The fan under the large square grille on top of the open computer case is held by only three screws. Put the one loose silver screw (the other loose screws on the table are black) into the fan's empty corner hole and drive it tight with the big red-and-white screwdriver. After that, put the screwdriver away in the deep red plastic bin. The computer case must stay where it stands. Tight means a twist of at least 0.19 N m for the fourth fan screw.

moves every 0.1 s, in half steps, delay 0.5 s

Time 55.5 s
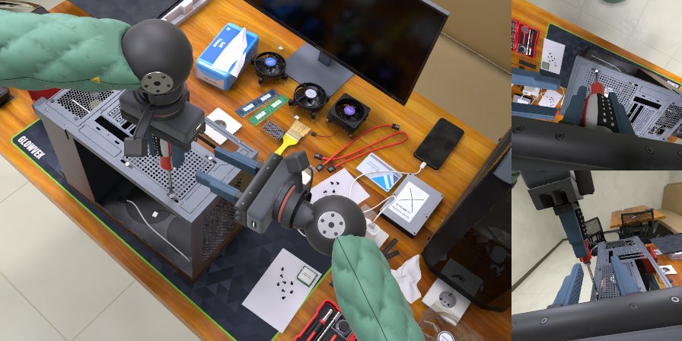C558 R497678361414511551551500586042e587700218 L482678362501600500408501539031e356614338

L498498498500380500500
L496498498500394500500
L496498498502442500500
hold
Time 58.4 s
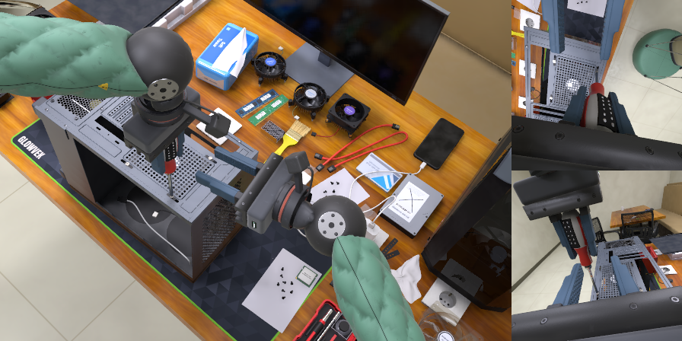C558 R497678361414511551551500586042e587700218 L482680362501600500441501419031e363597323

L498510498502594502500
L498512498500616500500
L496510498500618500500e493564552
L496510498500618500500e495564548
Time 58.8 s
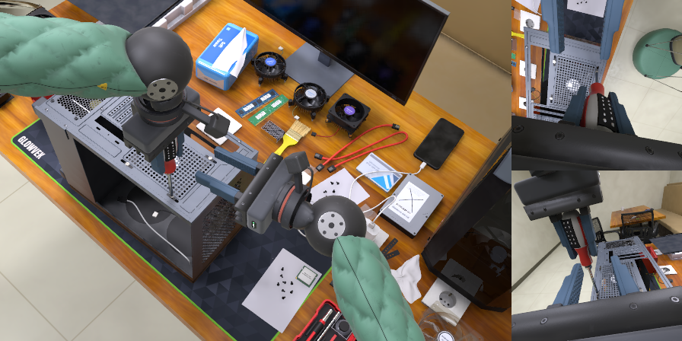C558 R497678361414511551551500586042e587700218 L482680362501600501441501420031e363597323

L498510498500618500500e499566546
L498510498500620500500e503568544
L498510498500620500500
L498510498500620500500
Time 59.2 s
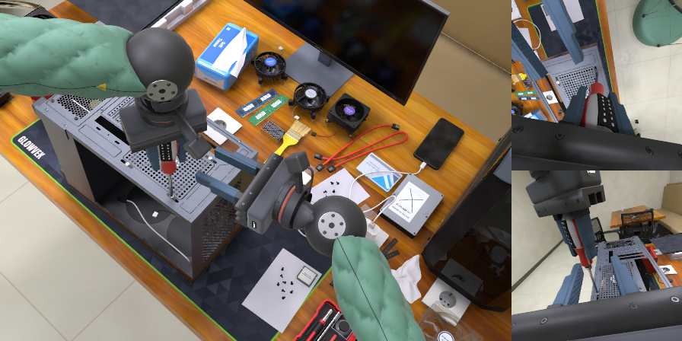C558 R497678361414511551551500586042e587700218 L482680362500600500405500469031e360604330

L498510498500618500500
L498510496500620500500
L498510496500620500500
L498510496500618500500e516556524
